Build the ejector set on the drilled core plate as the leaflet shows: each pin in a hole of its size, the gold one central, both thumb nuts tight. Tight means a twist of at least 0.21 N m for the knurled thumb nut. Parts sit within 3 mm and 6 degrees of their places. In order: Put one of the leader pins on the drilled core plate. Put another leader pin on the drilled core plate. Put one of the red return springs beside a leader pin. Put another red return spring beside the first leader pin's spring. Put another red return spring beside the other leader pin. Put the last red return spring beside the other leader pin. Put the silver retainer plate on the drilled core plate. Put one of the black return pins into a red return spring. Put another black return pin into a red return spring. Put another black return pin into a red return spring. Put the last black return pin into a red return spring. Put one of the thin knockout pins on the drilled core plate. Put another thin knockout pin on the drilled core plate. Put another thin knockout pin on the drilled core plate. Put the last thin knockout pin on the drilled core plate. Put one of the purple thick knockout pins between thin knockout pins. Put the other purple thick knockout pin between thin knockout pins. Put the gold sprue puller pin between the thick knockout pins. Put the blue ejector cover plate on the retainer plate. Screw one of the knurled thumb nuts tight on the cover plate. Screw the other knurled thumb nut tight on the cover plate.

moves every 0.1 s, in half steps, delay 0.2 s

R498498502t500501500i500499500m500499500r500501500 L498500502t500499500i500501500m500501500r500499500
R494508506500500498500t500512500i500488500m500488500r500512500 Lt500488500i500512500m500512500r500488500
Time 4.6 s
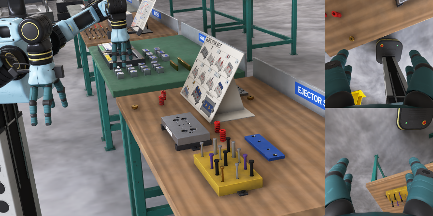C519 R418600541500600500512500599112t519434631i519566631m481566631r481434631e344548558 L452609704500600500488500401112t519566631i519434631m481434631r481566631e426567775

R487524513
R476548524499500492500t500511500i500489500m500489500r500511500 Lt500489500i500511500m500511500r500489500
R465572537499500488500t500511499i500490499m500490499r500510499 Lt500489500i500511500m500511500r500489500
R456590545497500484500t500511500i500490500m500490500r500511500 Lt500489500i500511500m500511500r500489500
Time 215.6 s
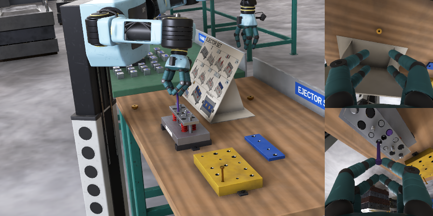C519 R502629651482594471586500449008t519488630i519512630m481506628r481494628e506564592 L580612742492600496542500409035t519526631i519474631m481474631r481526631e523559790

R498506498500500498500
R498508498
R496510498
R496510498
R498510498
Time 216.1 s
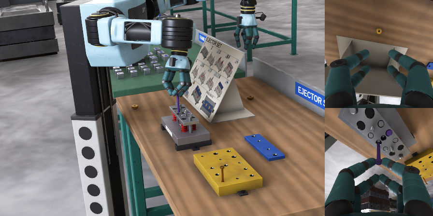C519 R502630651483594471586500449008t519488630i519512630m481506628r481494628e506565592 L580612742492600497542500409035t519526631i519474631m481474631r481526631e523559790

R498508498
R498508498
R498506498
R498508498
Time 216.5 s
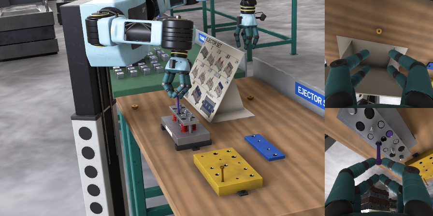C519 R502631651483594471586500449008t519488630i519512630m481506628r481494628e506566592 L580612742492600497542500409035t519526631i519474631m481474631r481526631e523559790

R498510498
R496512498
R496512498
R498512498
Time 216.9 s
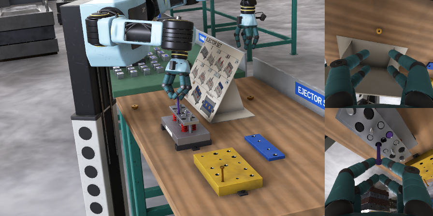C519 R502633650483594470586500449008t519488630i519512630m481506628r481494628e506566592 L580612742492600497542500409035t519526631i519474631m481474631r481526631e523559790

R498514500
R498514500
R498514498
R498512498
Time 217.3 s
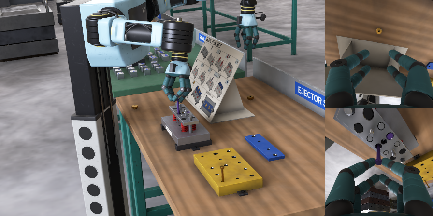C519 R502635651483594470586500449008t519488630i519512630m481506628r481494628e506568592 L580612742492600497542500409035t519526631i519474631m481474631r481526631e523559790

R498512498
R496514498
R496514498
R496514498
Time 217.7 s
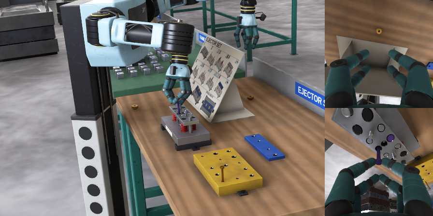C519 R502637650483594470586500449008t519488630i519512630m481506628r481494628e506569592 L580612742492600497542500409035t519526631i519474631m481474631r481526631e523559790

R498514500
R498514500
R498514498
R498512498
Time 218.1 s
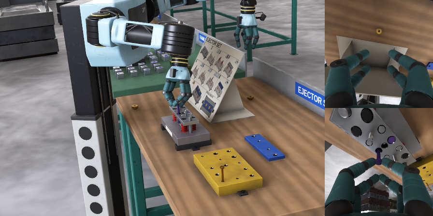C519 R502640650483594470586500449008t519488630i519512630m481506628r481494628e506570593 L580612742492600497542500409035t519526631i519474631m481474631r481526631e523559790

R498508498
R498506500
R498506500
R498508498
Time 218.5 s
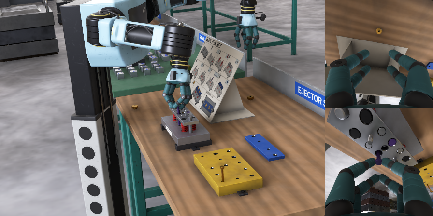C519 R502642650483594471586500449008t519488630i519512630m481506628r481494628e506571593 L580612742492600497542500409035t519526631i519474631m481474631r481526631e523559790

R496510498
R496512498
R496514498
R498512498
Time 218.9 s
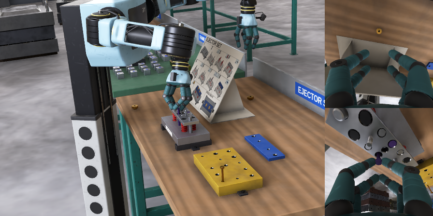C519 R502644650483594471586499449008t519488630i519512630m481506628r481494628e506572593 L580612742492600497542500409035t519526631i519474631m481474631r481526631e523559790

hold
hold
hold
hold
